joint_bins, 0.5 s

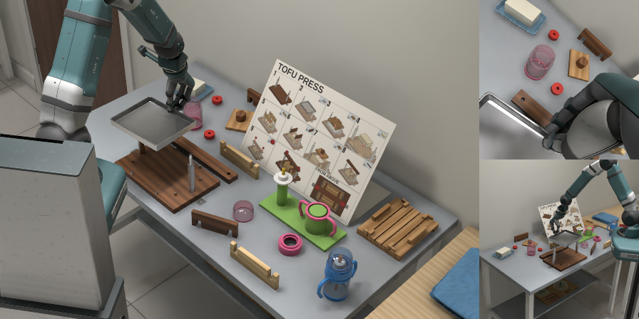R joints 18 26 119 19 18, 503 -118 991, -25 28 -93, 78 -51 -37, 0, tips 15 39 124, 20 51 125, 7 53 124. Torso joints 719. Base. Camera -1019 -551 2137, 75 12 -65, 17 -99 1

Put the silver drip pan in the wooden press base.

128 128 128 128 128 0 128 128 128 128 128 128 128 128 128 128 128 128 111
